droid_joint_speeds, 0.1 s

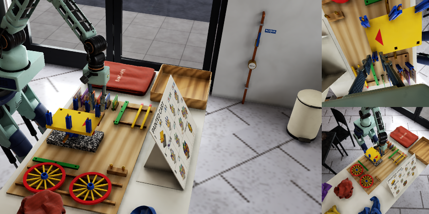R joints 13 30 -10 97 5 53 65, 508 -186 172, 0 -2 -100, -100 1 0, 30. Torso joints 363. Base. Camera 955 -1403 1070, -12 81 -57, 98 19 7

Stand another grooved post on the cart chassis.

[-0.02, -0.08, -0.01, -0.03, -0.01, 0.11, 0.02, 0.78, 0.000, 0.000, 0.000, 0.00]
